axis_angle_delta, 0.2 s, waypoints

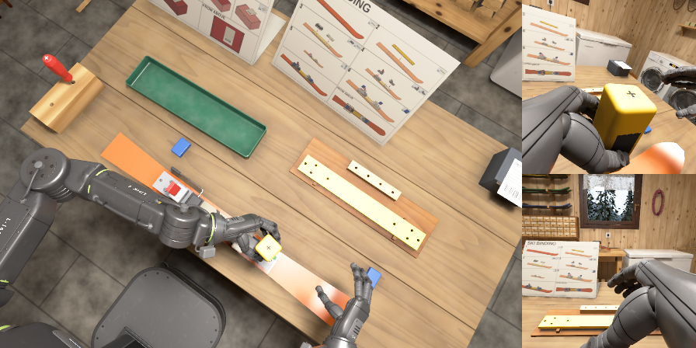R 537 -310 226, 49 58 -65, 87 -34 36, 75, tips 13 -4 104, 18 83 105, 3 84 105, -10 84 102, -23 82 89. L 506 -157 197, -15 -82 -55, -98 18 1, 36, tips 12 -15 104, 18 -63 105, 4 -64 105, -10 -64 103, -24 -59 92. Base. Camera 474 -145 972, 20 12 -97, 58 -81 2

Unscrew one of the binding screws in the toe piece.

right position: 0.0 0.0 0.0; rotation: -0.40 -0.92 0.04 0.1; gripper: 7.5; thumb: 0.0 0.1 0.0; index: 0.0 -0.1 0.0; middle: 0.0 0.0 0.0; ring: 0.0 0.1 0.0; little: 0.0 0.2 0.0
left position: 0.0 0.0 -0.2; rotation: 0.83 0.04 0.55 0.1; gripper: 2.1; thumb: 0.2 -3.1 -1.0; index: -0.1 1.9 -0.5; middle: 0.0 0.9 -0.2; ring: 0.1 0.5 -0.1; little: 0.0 0.1 0.0
base: 0.0 0.0 0.0
